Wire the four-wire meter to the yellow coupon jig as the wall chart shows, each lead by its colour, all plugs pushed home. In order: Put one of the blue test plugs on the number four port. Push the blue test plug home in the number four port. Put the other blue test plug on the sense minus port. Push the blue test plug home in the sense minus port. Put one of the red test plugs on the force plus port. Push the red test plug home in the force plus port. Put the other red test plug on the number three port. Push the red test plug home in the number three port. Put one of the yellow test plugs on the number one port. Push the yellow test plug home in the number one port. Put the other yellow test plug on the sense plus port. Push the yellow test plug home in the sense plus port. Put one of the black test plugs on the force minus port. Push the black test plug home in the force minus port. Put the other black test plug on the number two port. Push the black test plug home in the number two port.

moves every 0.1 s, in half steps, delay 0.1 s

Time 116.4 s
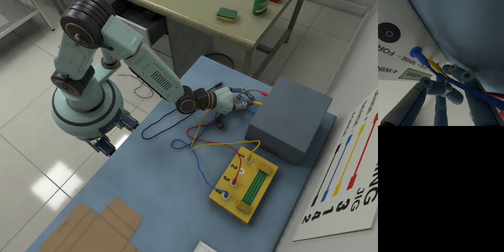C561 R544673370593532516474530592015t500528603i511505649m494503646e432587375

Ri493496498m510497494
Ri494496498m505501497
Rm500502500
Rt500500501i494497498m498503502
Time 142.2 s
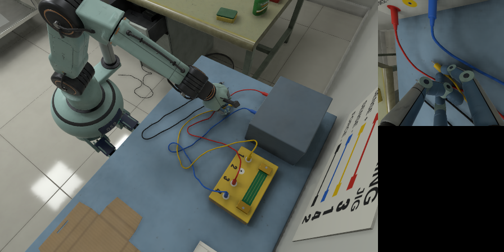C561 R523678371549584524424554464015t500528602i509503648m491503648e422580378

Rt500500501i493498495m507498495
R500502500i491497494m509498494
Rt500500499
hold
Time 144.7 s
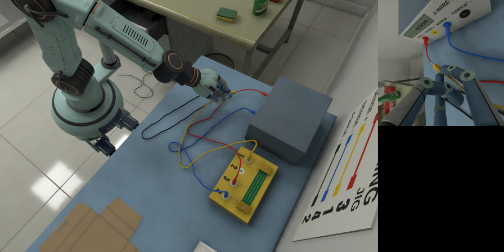C561 R523663374576565509436576490015t500528601i509502646m490502646e407573384

R515498505494512499500
R522498511492520500500
R520498519489524502500
R513500523488526506500
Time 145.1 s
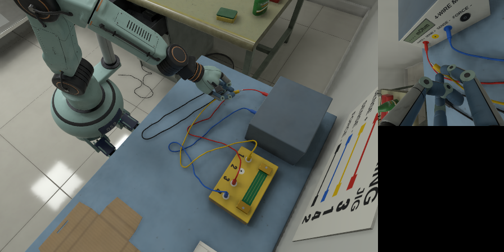C561 R527663375576565498435576494015t500528601i509502646m490502646e408573384

R503502521490524508500
R497504516492516507500
R496502507495508503500
hold
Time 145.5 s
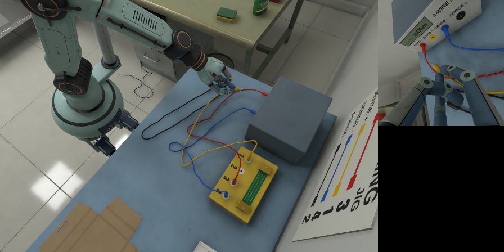C561 R527664379572568483431573499015t500528601i509502646m490502646e410573386

hold
R506502501502504502500
R512504503501512504500
R522510503500522508500
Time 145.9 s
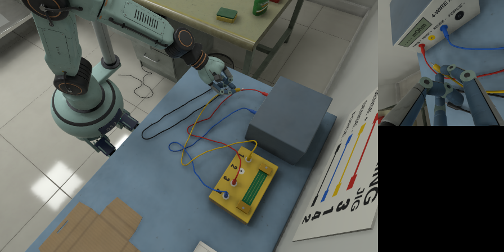C561 R528664379570569481430572501015t500528601i509502646m490502646e411574387

R530512503501530513500
R534514502506534518500
R535514500510536521500
R536512496513536523500
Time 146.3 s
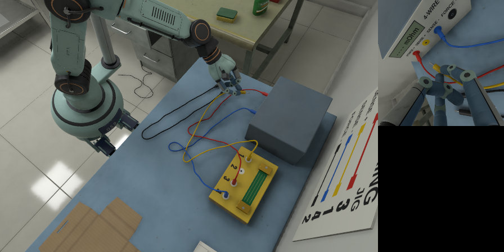C561 R534667378556577468425563520015t500528601i509502646m490502646e421578389

R535510491517534524500
R534508487518530520500
R530508484517526514500
R524506485509516506500
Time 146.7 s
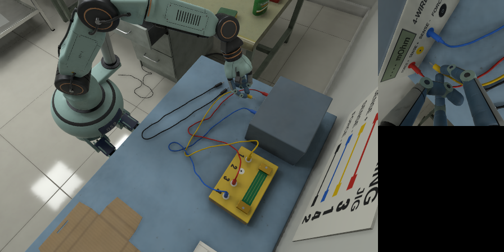C561 R541669376535588468424546546015t500528601i509502646m490502646e436587391

R521504486
R512502490500502498500
hold
hold
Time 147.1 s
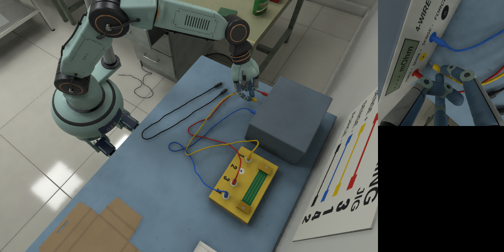C561 R545670374532590469426544552015t500528601i509502646m490502646e441592390

hold
R508496493495504495500
R515494487492508490500
R512498490495506493500
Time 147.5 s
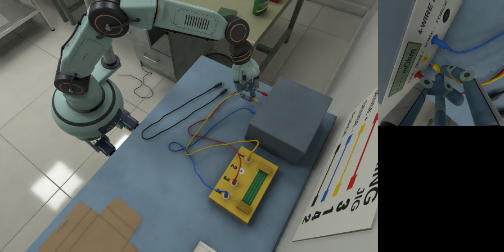C561 R546670372533588466429547552015t500528601i509502646m490502646e441592390

hold
hold
hold
R502500498
R503502495
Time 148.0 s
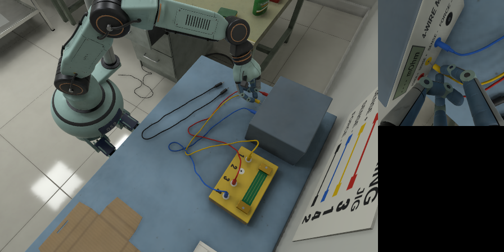C561 R547669372535587465431549553015t500528601i509502646m490502646e442592390

R505504495
R507504497
R507502497
R505500495
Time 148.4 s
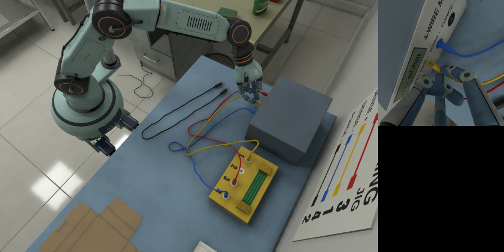C561 R548670371535587465431549553015t500528601i509502646m490502646e443593390

R508500493
R510500494
R507500495
hold
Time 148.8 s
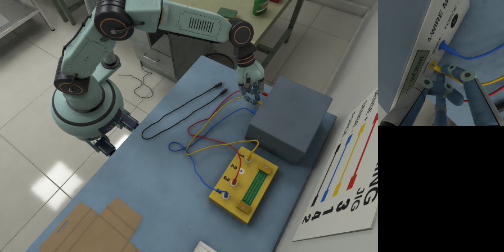C561 R549670370534587465430549553016t500528601i509503647m491505646e444594390

R502500498
hold
Rt500500501i507504500m493504500
Ri508505499m492505499
Rt500500501i509504499m491504499
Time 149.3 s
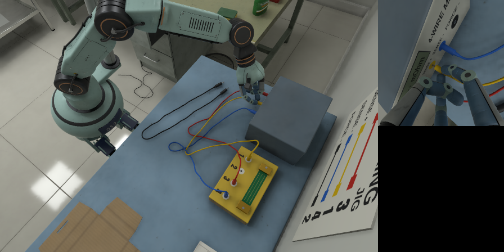C561 R550670369534587465431549553017t500528601i510503646m491506646e444594390

Ri507505500m494503500
Rt500500499i502503501m498501501
Rt500500498i499502501m500500501
Rm501500501
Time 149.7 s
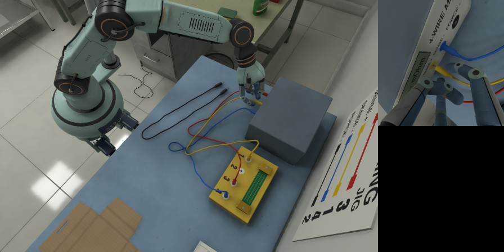C561 R550670369535587465431549553030t500528601i518509646m482510646e444594390

hold
Rt500500501
hold
Rt500500502
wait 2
R491504502497496485500
R483508504494492470500
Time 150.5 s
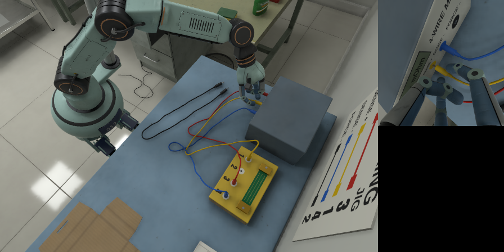C561 R550670369536586464431551552028t500528602i517509646m483510647e444594390

R478506505496490464500
R480508508497490467500
R487506505498494481500
R495502503
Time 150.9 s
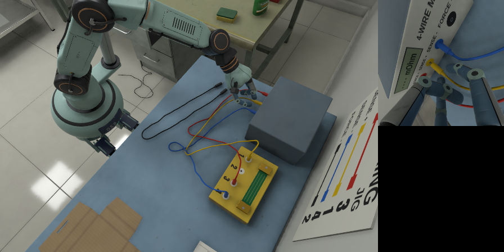C561 R546672371558574465442567546028t500528602i517509646m483510647e434586389

R500502500500500498500
hold
hold
Ri492495500m508495500
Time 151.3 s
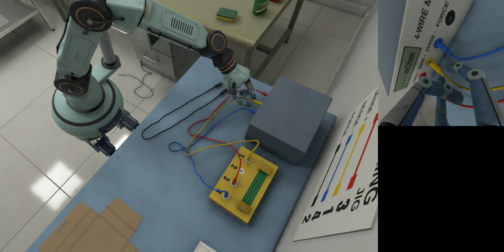C561 R546672371559573465443568546028t500528602i517509646m483510647e433585389

Ri491495499m510494499
Ri490494498m510494498
hold
Ri493497498m508496497
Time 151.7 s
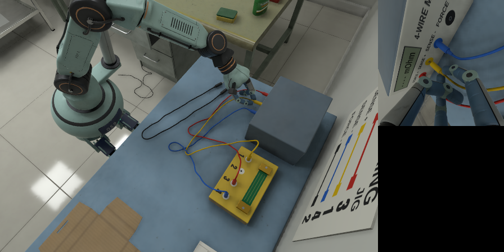C561 R546672371559573465443568546017t500528602i510505646m490505647e433585389

Ri489496497m512494496
Ri488496497m513495496
Rt500500499i486496495m514494494
R502500498t500500498i483495492m517493491
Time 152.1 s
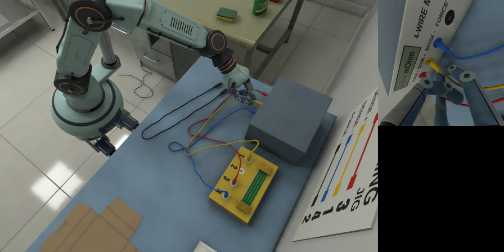C561 R546672371559573465443568546015t500528602i509504648m491504648e433585389

Ri482496490m517494490
hold
hold
hold
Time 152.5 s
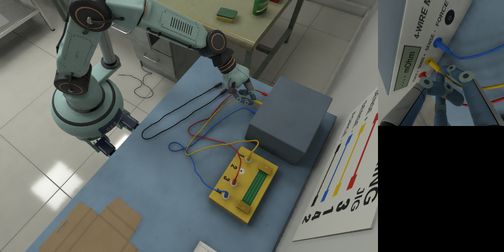C561 R546672371559573465443568546014t500528600i508503648m491503648e433585389

R511500496
R520500494
R520500492
R517498489500500500500
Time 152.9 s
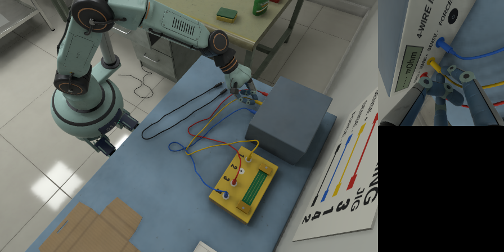C561 R547672371559573465443568546015t500528600i508505648m491504648e434586389

R515498489i496496495m506498495
R513500489i495495495
R512502490i494492494m508496494
R510500494i489489491m511492492
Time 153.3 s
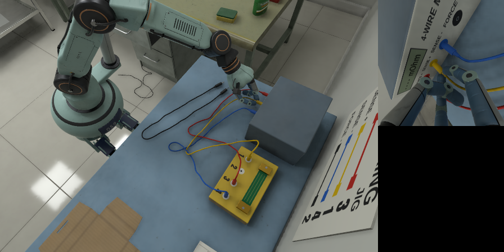C561 R549671370559573466442568546017t500528600i509506647m491506646e435586388

Rt500500501i486487491m514490491
R507500495i487489492m513490492
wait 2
Rt500500501i508505500m492505499
Ri508505499
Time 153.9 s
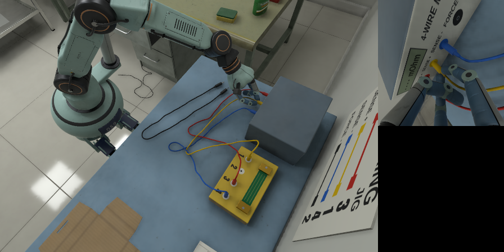C561 R549671370559573465442568546015t500528601i510503646m492503645e435587388

Rt500500499i508505499m492505499
Ri509505499m491505499
Ri503502501m495503502
Ri499501502m499501503
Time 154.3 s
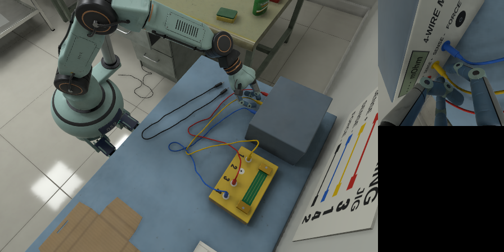C561 R550671369559573465443568546028t500528601i518509645m484509644e436587388

hold
Rt500500501i497499501m503499501
Rt500500502
hold
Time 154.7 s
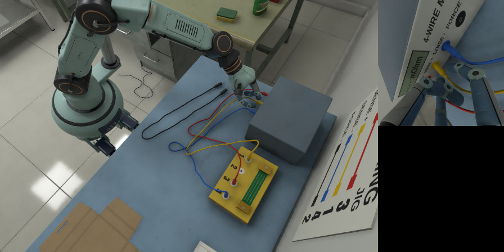C561 R550671369559573465443568546029t500528601i517510647m483510647e436587388

hold
R490490506
R477480513500496500500
R456468525496484499500
R440462532490474500500
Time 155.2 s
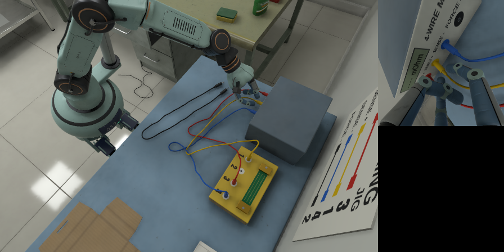C561 R548669371559573466442568545028t500529603i517509647m484509647e433585388

R429468535484464500500
R427478535482458500500
R429484531482460500500
R439488525485466501500
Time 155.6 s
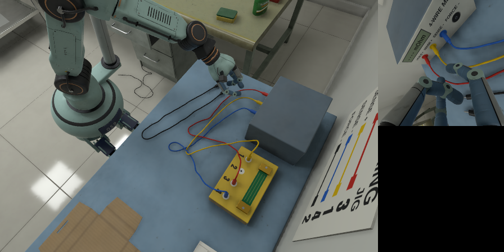C561 R533662379568569474434572521028t500528603i517509647m484509647e416575388

R457492519491476502500
R475496511496486501500
R488500506
hold
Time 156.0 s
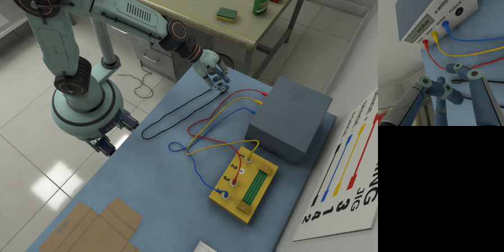C561 R523660383572567482432573502028t500529603i517509647m484509647e406572387

hold
hold
hold
R506500501498496500500
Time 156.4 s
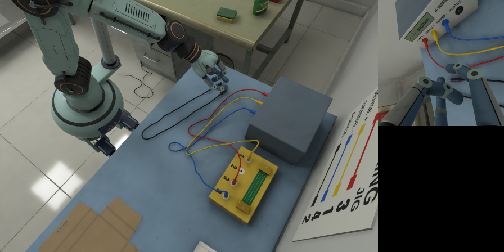C561 R523660383572567482432573502028t500528603i517509647m484509647e405571387

R516496502499488496500
R528494502500478492500
R534494504500468492500
R531500507499458494500
